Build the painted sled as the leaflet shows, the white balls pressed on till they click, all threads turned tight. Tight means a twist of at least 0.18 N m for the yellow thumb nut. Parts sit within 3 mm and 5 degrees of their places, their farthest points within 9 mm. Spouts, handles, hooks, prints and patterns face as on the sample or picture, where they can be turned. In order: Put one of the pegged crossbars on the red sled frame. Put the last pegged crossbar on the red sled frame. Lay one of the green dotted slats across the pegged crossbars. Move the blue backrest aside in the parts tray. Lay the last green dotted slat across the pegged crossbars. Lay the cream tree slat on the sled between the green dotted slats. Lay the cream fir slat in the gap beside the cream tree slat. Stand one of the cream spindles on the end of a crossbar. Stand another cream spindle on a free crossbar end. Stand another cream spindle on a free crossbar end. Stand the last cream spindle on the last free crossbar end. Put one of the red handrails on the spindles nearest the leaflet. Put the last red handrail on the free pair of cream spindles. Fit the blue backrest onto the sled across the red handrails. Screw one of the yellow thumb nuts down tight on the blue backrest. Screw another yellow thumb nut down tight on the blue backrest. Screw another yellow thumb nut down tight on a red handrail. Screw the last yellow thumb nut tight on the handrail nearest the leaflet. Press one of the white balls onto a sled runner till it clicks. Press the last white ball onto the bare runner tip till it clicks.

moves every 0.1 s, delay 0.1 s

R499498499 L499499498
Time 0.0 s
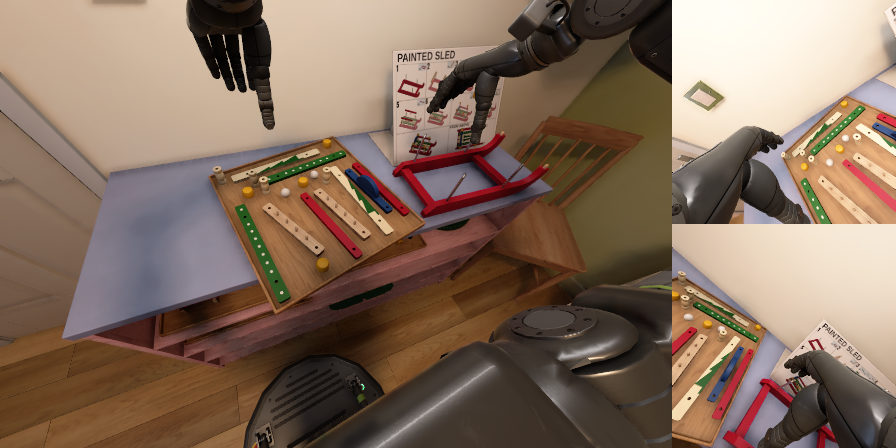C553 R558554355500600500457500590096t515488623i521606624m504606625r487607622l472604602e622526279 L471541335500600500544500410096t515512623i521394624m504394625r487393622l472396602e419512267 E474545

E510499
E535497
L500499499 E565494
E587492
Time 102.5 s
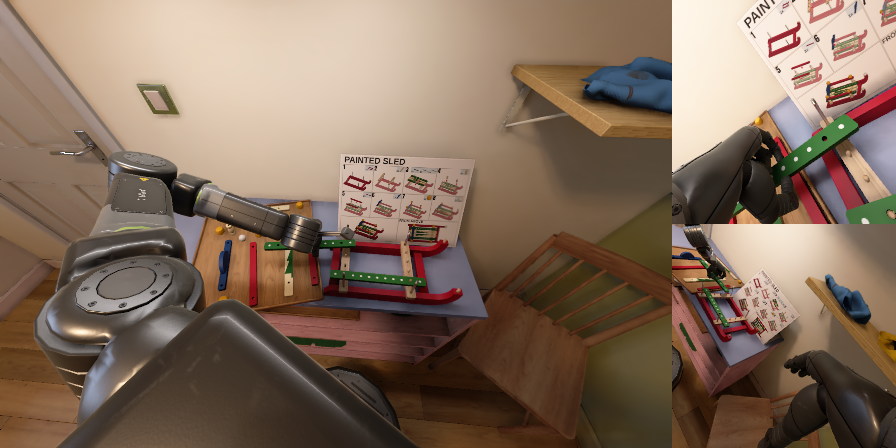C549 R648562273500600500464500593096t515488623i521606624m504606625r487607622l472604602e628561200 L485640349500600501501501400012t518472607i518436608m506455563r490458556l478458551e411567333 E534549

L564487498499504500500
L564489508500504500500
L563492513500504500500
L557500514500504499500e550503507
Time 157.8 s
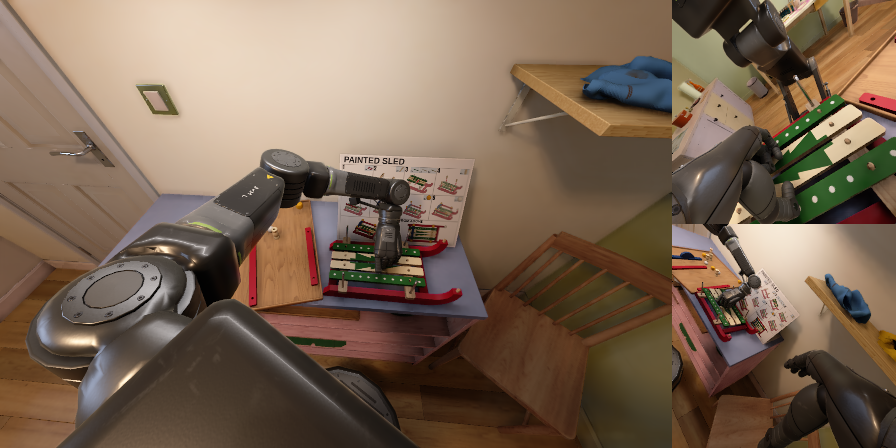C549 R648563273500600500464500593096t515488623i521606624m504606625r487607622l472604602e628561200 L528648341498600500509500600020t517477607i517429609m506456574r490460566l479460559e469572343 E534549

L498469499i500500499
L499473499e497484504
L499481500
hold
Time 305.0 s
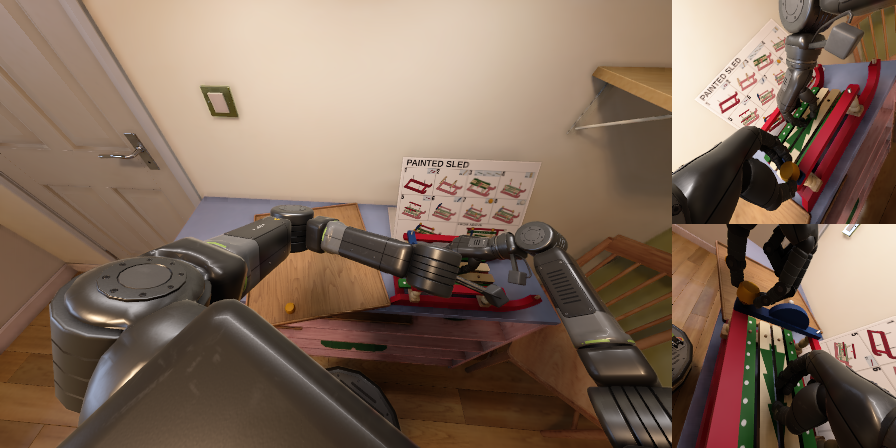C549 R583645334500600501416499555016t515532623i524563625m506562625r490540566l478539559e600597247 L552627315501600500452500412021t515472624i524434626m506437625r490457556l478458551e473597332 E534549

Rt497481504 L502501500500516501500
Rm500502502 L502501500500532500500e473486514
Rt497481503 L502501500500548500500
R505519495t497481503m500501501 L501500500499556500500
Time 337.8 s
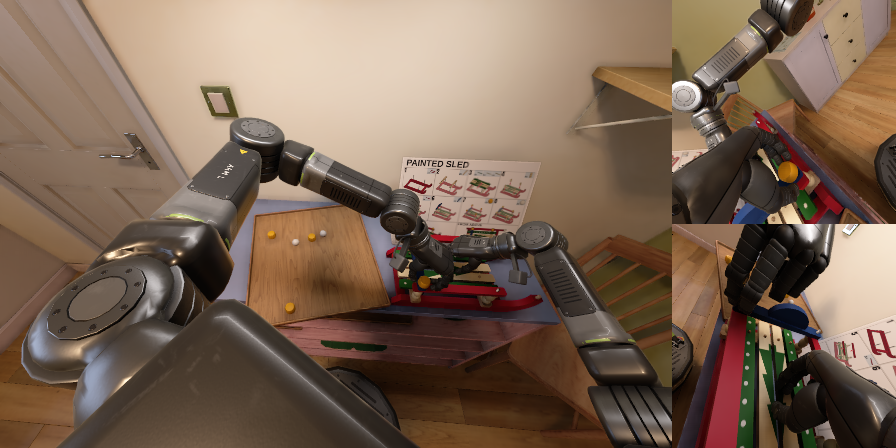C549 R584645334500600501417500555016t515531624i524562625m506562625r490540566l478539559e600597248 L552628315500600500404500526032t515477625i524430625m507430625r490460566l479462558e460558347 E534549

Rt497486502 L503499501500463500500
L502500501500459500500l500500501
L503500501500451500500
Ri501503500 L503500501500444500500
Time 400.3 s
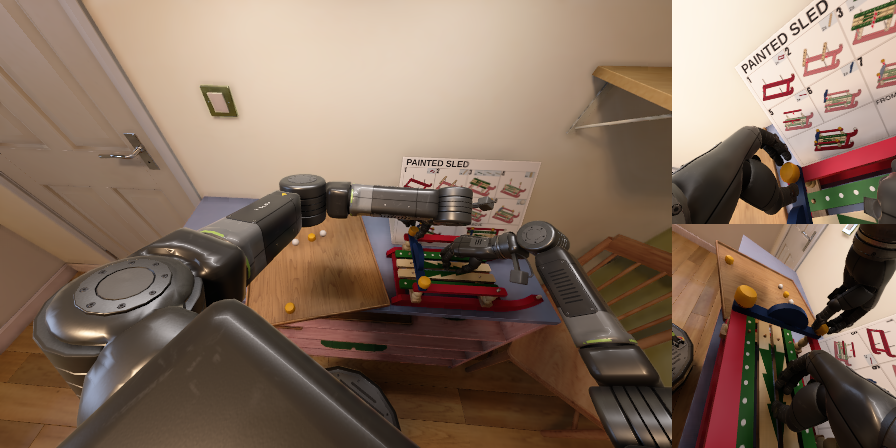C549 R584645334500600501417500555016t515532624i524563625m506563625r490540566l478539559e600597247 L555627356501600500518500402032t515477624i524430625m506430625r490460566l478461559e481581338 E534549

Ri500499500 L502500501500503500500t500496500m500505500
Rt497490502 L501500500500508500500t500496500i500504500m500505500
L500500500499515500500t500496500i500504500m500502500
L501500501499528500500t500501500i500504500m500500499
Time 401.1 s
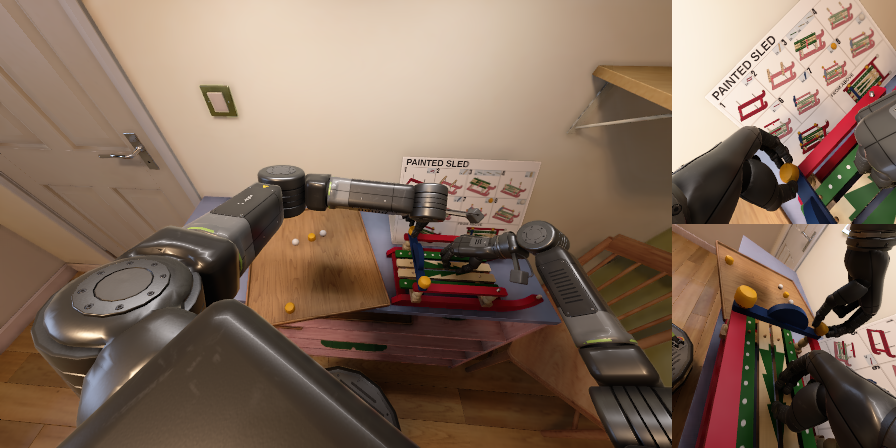C549 R584644334500600501417500555016t515532624i523562626m507563625r490540566l478539559e600597247 L555627356500600500464500407022t516472624i524436625m506435625r490460566l479461559e467578342 E534549

L501500501500546500500t502470488i498515495m500516493r500500497e472487506
L501500501499545500500t501471488r500500497l500500498
L501501500499544500500l500500498e487485504
L501500500499542500500r500500497l500500498
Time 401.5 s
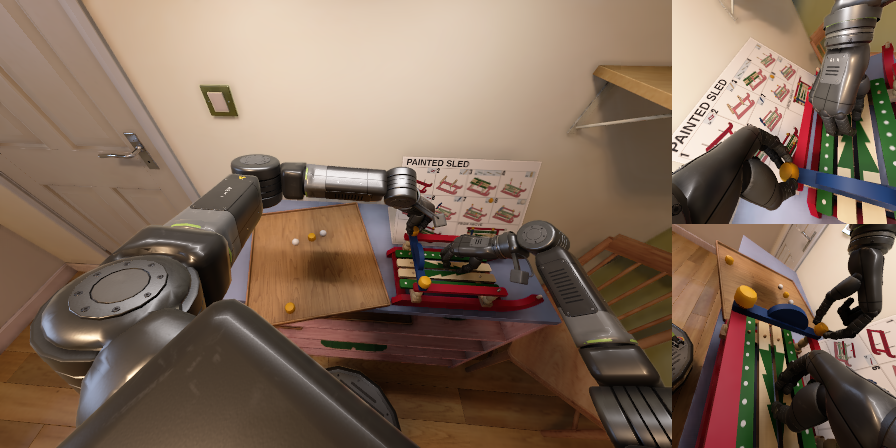C549 R584644334500600501417500555016t515531624i523562626m507563625r490540566l478539559e600597247 L555627356499600500414499449020t516470624i524436625m506435625r490460562l479461556e456573345 E534549

L501500501499540500500
L501500501499540500500m499517493r500499497l500499498
Ri500501500 L501500500500540500500
L501500500500542500500
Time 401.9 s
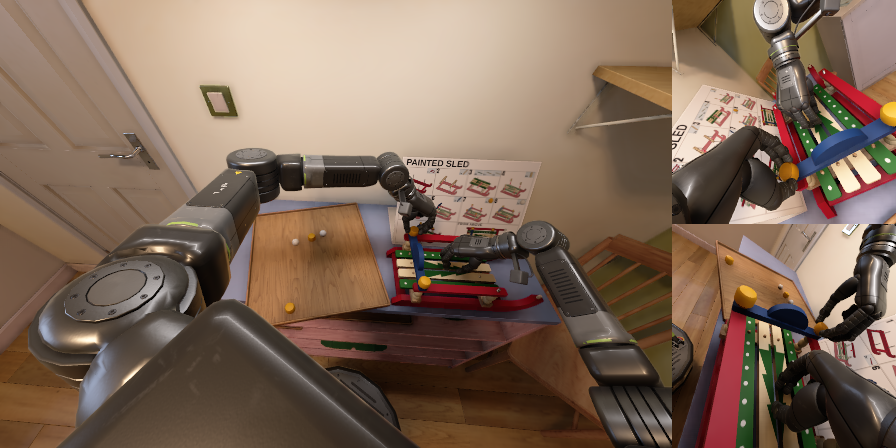C549 R584645334500600501417500555016t515531624i524562626m507563625r490540566l478539559e600597247 L555627356499600500400500505020t516470624i524436625m507435625r490460559l479460554e456571345 E534549

L501500500500543501500r499499498l500499498
Rt498491502 L501500500499546501500t501474490i498514495m499516493
L501500500500547500500t501471489i498515495m499517493
L501500500500540500500r500498499
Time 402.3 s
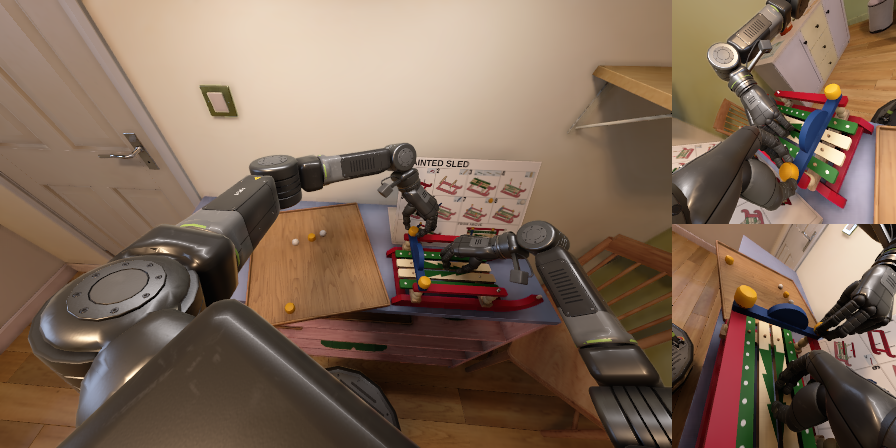C549 R584645334500600501417500555016t515532624i524562625m507563625r490540566l478539559e600597247 L555627356499600500421499562020t516470624i524436625m507435626r490458557l478459551e469574343 E534549

L501500499500523500500t502471488
Lt502472489i497513496m499516493l500499500
Lt501477492i498509497m499513495
Lt502474490i498511496m499514494
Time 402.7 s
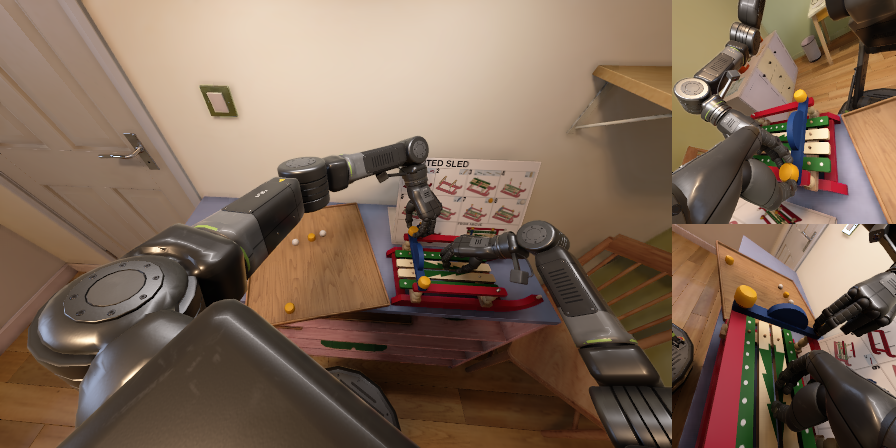C549 R584645334500600501416500555016t516532624i524562625m507563625r490540566l478539559e600597247 L555627356500600500449500586020t515471624i524437625m507436626r490457556l478458551e482573340 E534549

Lt502476492i499510497m499513495
L501500500500499501500t501490497i499504499m499506498
L501500501500497501500t500501500i500499500m500499500
L501500501500491500500i499499500e487499504
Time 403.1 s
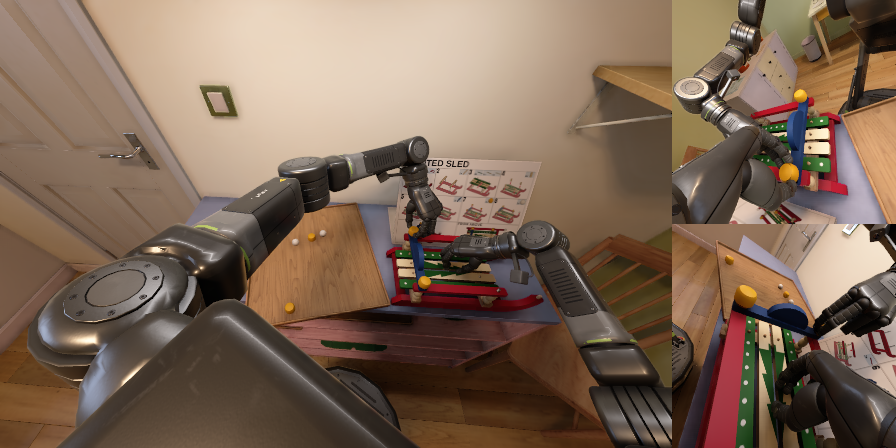C549 R584645334500600501417500555016t516532624i524562625m507563625r490540566l478539559e600597247 L555627356499600500448500586021t514472624i524437625m507435626r490457556l478458551e482572340 E534549

L500500501501483500500t500501500i500498500m501498500
Ri500499500 L500501501501469500500t500501500i500498500m500498500
L501501501500456500500t500504500i500495500m500496500
L501500501500452499500t501504500i500494500m499496499r500500503l500502503e454498508
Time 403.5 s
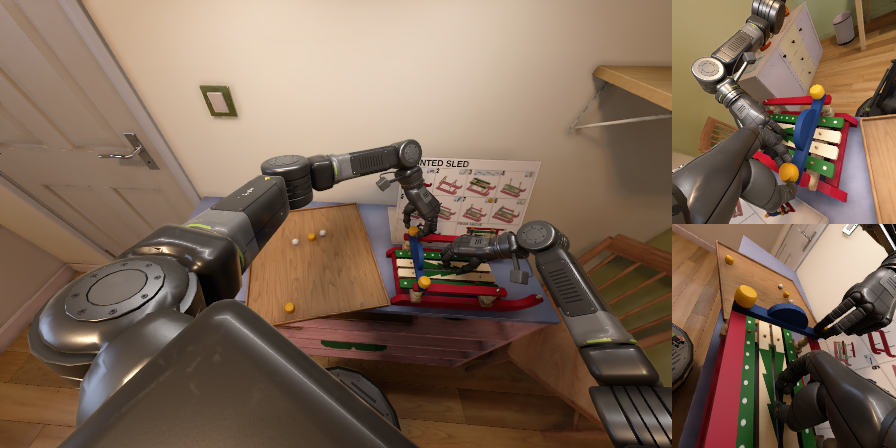C549 R584645334500600501417500555016t516532624i524562625m507563625r490540566l478539559e600597247 L555628357499600501423499564026t514474624i524434625m507432626r490457556l478458551e473573343 E534549

Rt498490502 L501499500500456499500t501503500i499494500r500502506l501503505
L501499499499460499500t501501500i500498500m500499500r500504505l500502503
L502500499499461500500i500501500r500502505l501501505
L502500500499461500500r500499503
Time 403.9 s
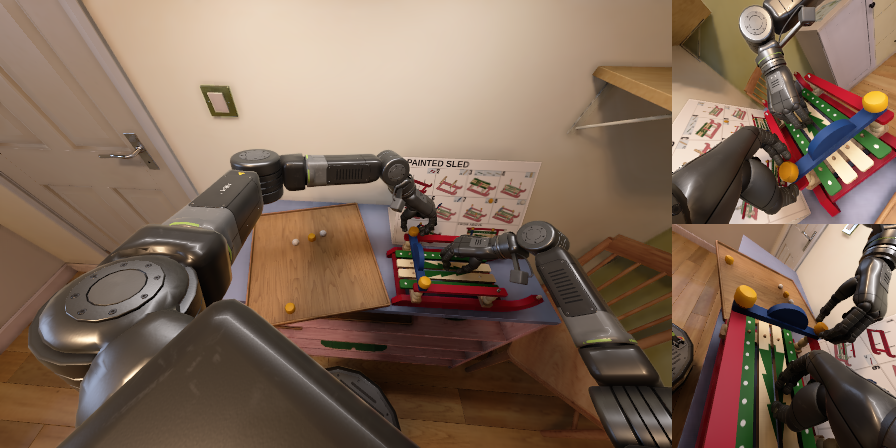C549 R584645334500600501417500555016t515532624i524562625m507563625r490540566l478539559e600597247 L555628356500600500400500507034t515477624i524428625m507429625r490460561l478460555e458572345 E534549

L502500500500460500500r500499503l501500504e495501500
L502500500500458500500r500500502
L502500501500455500500
Ri500500499 L502499501500452500500r500501501
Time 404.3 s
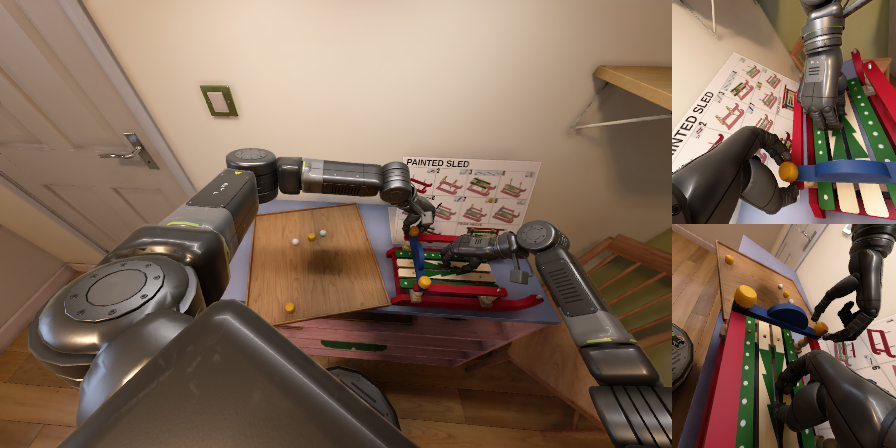C549 R584644334500600501417500555016t515532624i524562625m507563625r490540566l478539559e600597247 L555628356500600499412499452033t515477624i524430625m507429626r490459565l479461559e455571345 E534549

L502499501500447500500r500501501
L502501501500442500500e543511492
Ri500501501 L502501501500439501500
L502500501500440501500
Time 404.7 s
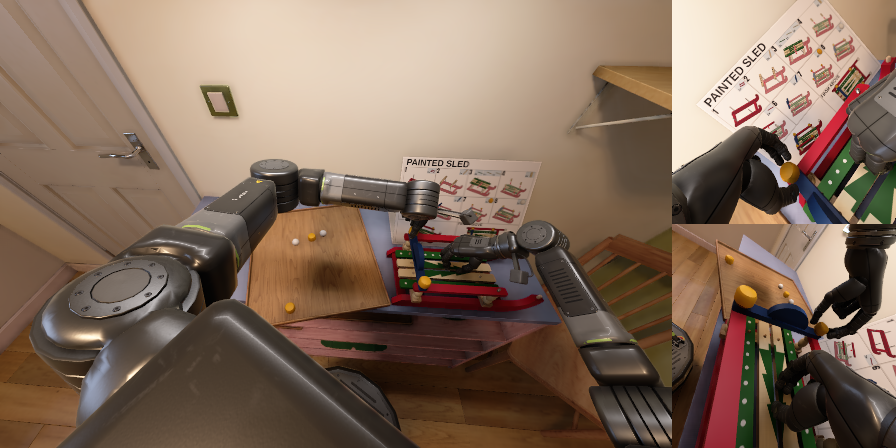C549 R584644334500600501417500555016t515532624i524562625m507563625r490540566l478539559e600597247 L555627356501600499470499404033t515477624i524430625m507429626r490460566l479461559e466576343 E534549

L501500500500458501500e538506487
hold
L500500500500496501500
hold
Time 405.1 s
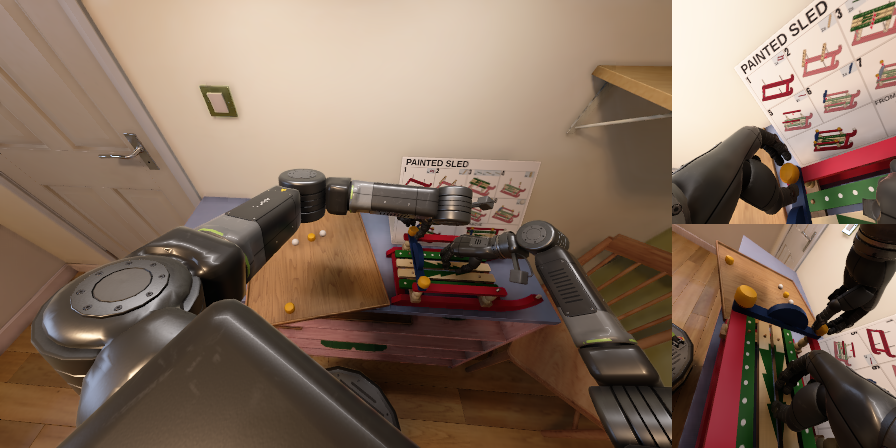C549 R583645334500600501416500555015t516532624i524562626m507563625r490540566l478539559e600597248 L555627357501600500518500402033t515477624i524430625m507429626r490460566l479461559e480579339 E534549

hold
L501501501500501501500t500496500i500504500m499506499
L501500501500503501500t500495500i500505500
L501500501500507500500t500495500m500506500
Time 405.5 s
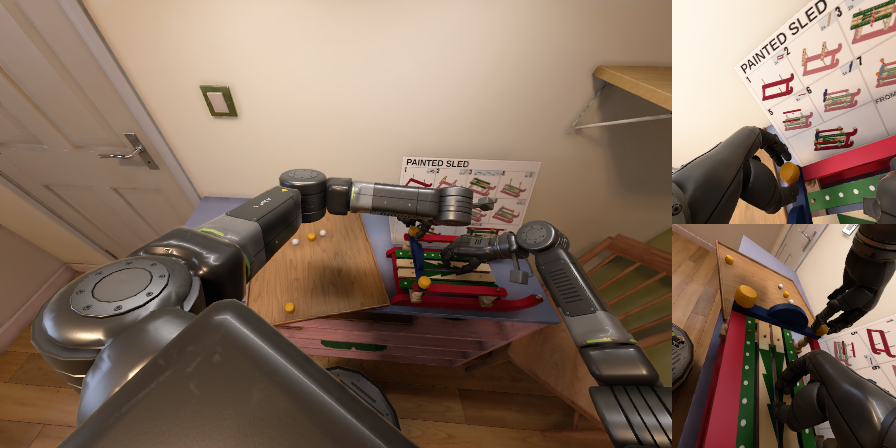C549 R584645334500600501417500555016t515532624i524562626m507563625r490540566l478539559e600597247 L555628356500600500517500402029t515476624i524432625m506432625r490460566l479461559e481579339 E534549

L501500501500513500500t500496500i500505500m500505500
L501501501500526500500t500501500i500505500m500505500
L501500501500539500500t500499500i500501500m500501500e466492512
L501500500499545500500t501487497i499504499m500505498r500500499l500500499
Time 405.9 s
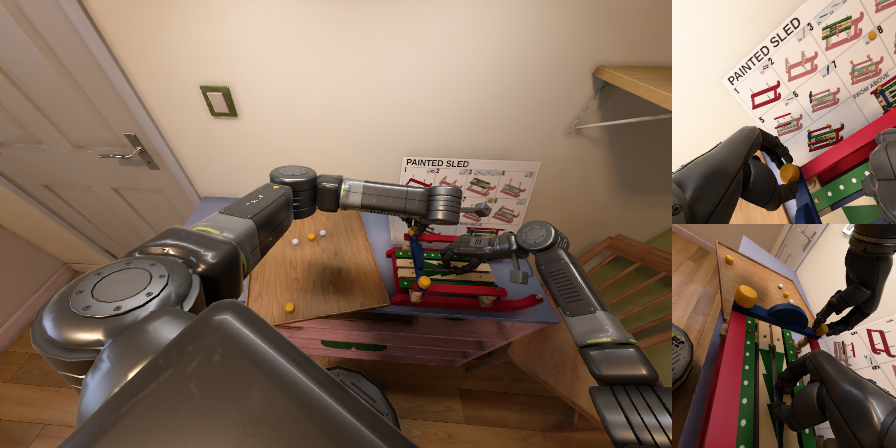C549 R584645334500600501417500555016t515532624i524562626m507563625r490540566l478539559e600597247 L555627357500600500490500401023t515474625i524436626m506437626r490460566l479461559e476578341 E534549

L501501499499547500500t502475492i498509497m500509496r500500497l500500497
L501500500500547500500t503468487i498515494m499514493e465489507
L501500500500546500500t502470488r500500497
Rt498490502 L501501500499546500500t502470488i497516494m499516493r500500497l501499498
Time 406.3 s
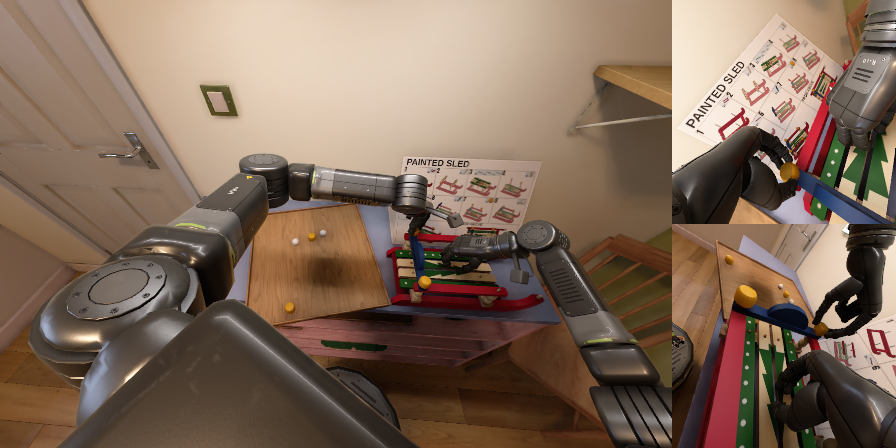C549 R584644334500600501417500555016t515532624i524562625m507563625r490540566l478539559e600597247 L555627356500600500430500428019t516470624i524436625m506437625r490460563l479460557e461574344 E534549

Ri501500500 L501500500499545500500i497516495l501499498e486488503
L501500500499541500500r500500497l501499498
L501500500500538500500r500500497l500500498
L501500500500538500500
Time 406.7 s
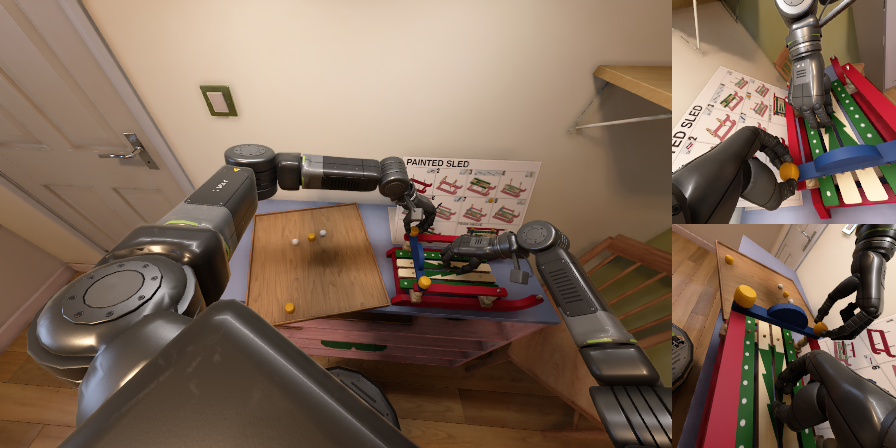C549 R584644334500600501417500555016t516532624i524562625m507563625r490540566l478539559e600597247 L555627356499600500402499482019t515470624i524436625m505437625r490460560l479459554e455569345 E534549

L501500500499539500500r500499498l500500498
Ri500501500 L501500500499541500500
L501500500500543500500
Rt497489502i499501500 L501500500501546500500r499499499l500499499e540502494
